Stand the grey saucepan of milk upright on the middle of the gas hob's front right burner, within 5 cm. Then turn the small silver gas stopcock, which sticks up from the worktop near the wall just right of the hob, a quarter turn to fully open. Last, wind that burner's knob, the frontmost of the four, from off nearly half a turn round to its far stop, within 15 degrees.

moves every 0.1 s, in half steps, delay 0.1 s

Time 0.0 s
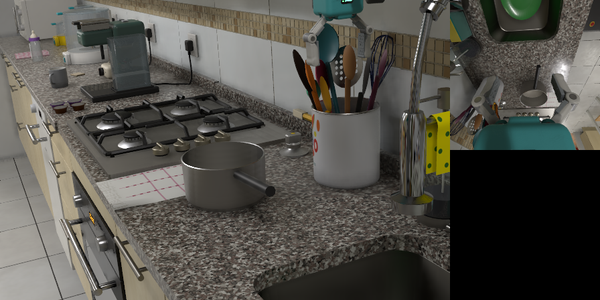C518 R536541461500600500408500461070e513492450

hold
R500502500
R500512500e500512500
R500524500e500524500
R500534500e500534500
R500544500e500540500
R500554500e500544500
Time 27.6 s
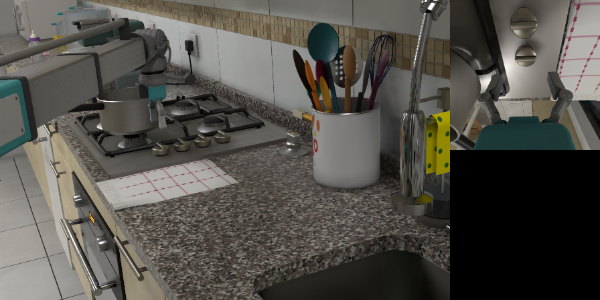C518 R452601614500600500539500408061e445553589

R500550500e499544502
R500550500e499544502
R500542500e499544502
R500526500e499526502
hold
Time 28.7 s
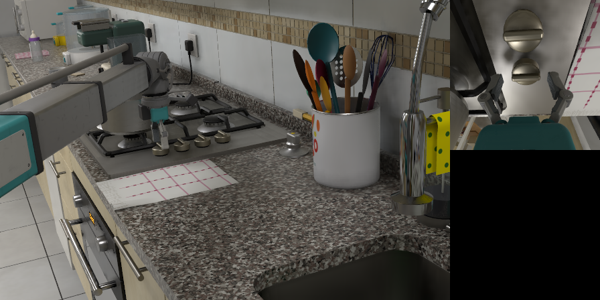C518 R452613614500600500539500408061e445564589

R499500497500500500460
R500500500500500500460
R500500500500500500460
R500500500500500500460
R500500500500500500490
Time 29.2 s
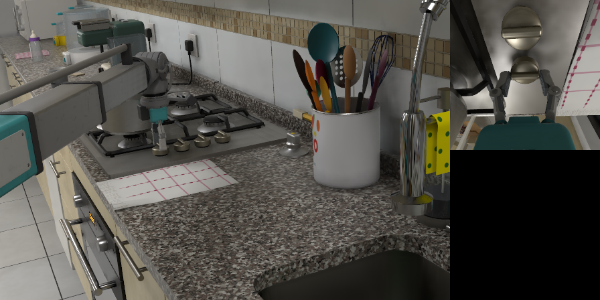C518 R451613614500600500539500408041e445564589

R500500500500500500490
R500500500500502500490
R500500500500520500500
R500500500498542499500
R500500500498566499500
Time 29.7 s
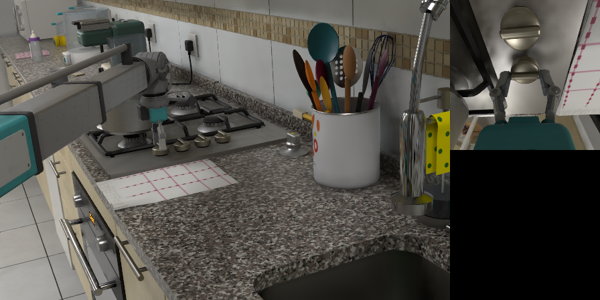C518 R451613614500600500529500404041e445564589

R500500500498584499500
R501500498498590499500
R501500498498592499500
R501500498498594499500
R501500498498594499500
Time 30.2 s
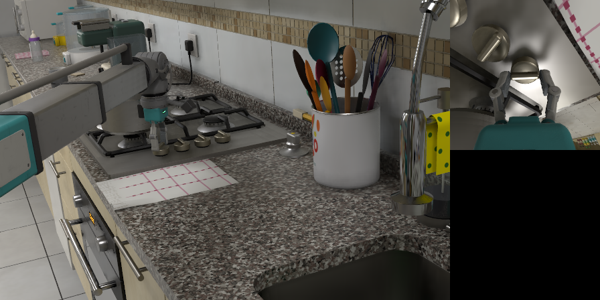C518 R451613614500600500452500412041e445564589

R501500498500592500500
R501500498500594500500
R499500497500594500500
R499500497500594500500
R499500497500592500500
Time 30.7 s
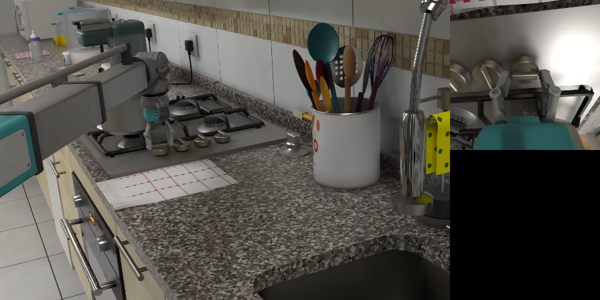C518 R451613614500600500402500481041e445564589

R499500497500594500500
R499500497500592500500
R499500497500592500500
R499500497500586500500
R497500496500570500500
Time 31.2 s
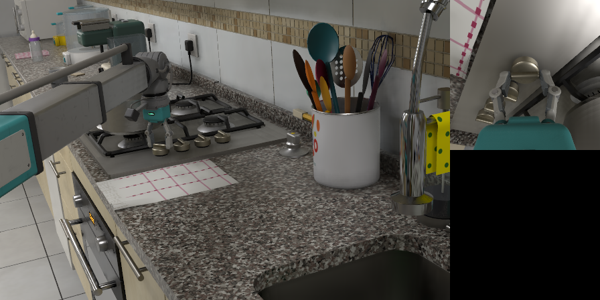C518 R451613614500600500422500563041e445564589

R497500496500550500500
R496500498499532502500
R496500498499518502521
hold
hold
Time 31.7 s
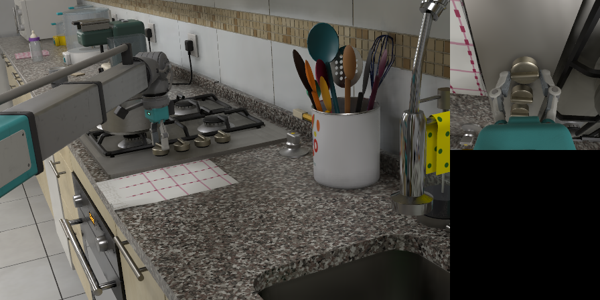C518 R451613614500600500448500585043e445564589

R500500500500502500500
hold
hold
hold
hold
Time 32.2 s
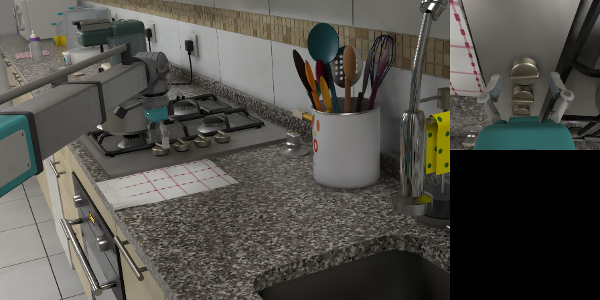C518 R451613614500600500449500586062e445564589

R501498498
R501488498e500488500
R500474500e500474500
R500458500e499464502
R500446500e499456502
R500440500e500456500
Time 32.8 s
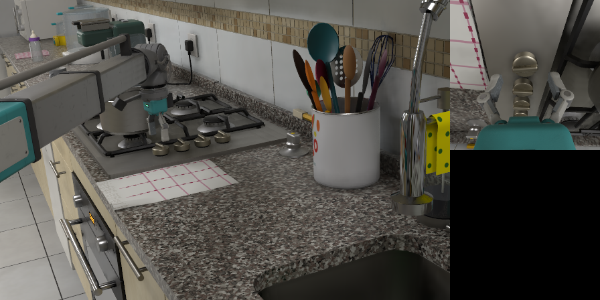C518 R451606613500600500449500586062e445557589

R500442500e500456500
R500442500e500456500
R500442500e500456500
R500442500e500456500
R500444500e500456500
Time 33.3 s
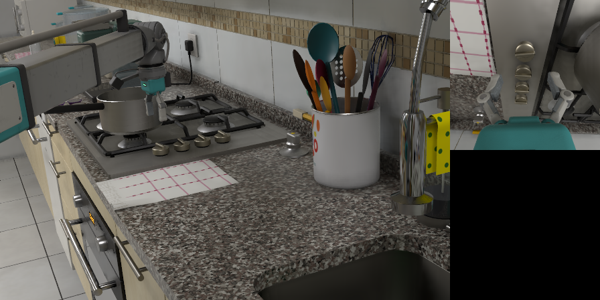C518 R451593614500600500449500586062e445544589

R500448500e500456500
R500462500e500462500
R500480500e500482500
R500496500
hold
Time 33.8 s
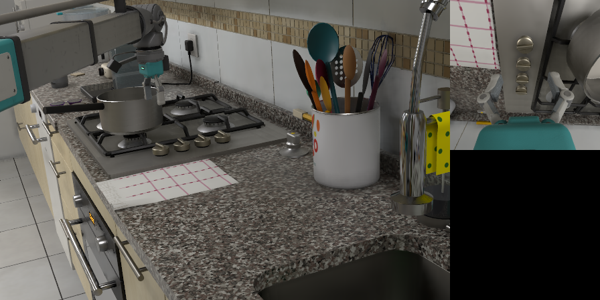C518 R451586614500600500449500586062e445537589

hold
hold
hold
hold
hold
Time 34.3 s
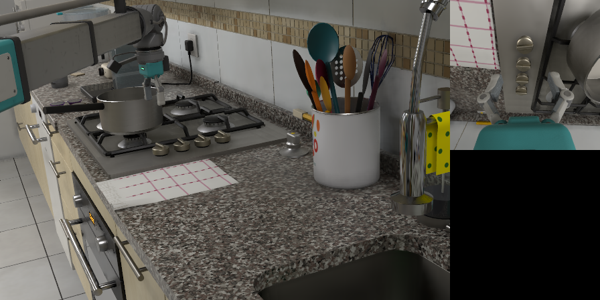C518 R451586614500600500449500586062e445537589

hold
hold
hold
hold
hold
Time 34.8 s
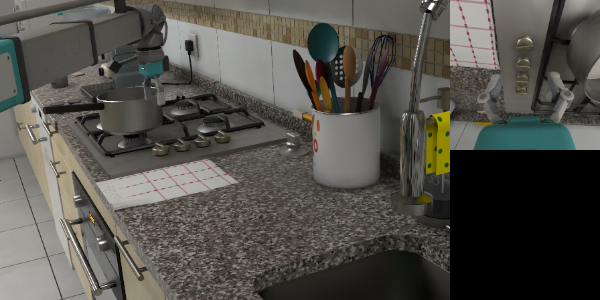C518 R451586614500600500449500586062e445537589

done
